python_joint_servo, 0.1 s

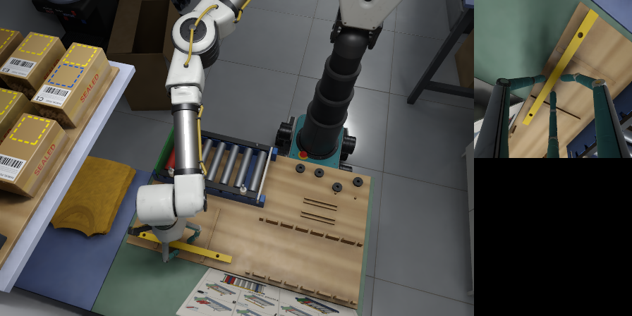R joints 75 30 -96 49 89 -71 -160, 711 -356 817, 0 0 -100, -100 1 0, 38, tips 0 -25 199, 22 13 200, -22 13 199. Torso joints 431. Base. Camera 921 -117 1765, -47 -14 -87, -26 96 -2
arm.servo_j([1.314, 0.530, -1.672, 0.848, 1.549, -1.242, -2.801])
arm.gripper.move(0.038)
arm.move_thumb(0.000, -0.025, 0.199)
arm.move_index(0.022, 0.013, 0.200)
arm.move_middle(-0.022, 0.013, 0.199)
torso.move(0.431)
base.move(0.000, 0.000, 0.000)

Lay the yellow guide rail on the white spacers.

arm.servo_j([1.312, 0.511, -1.705, 0.817, 1.570, -1.219, -2.805])
torso.move(0.430)
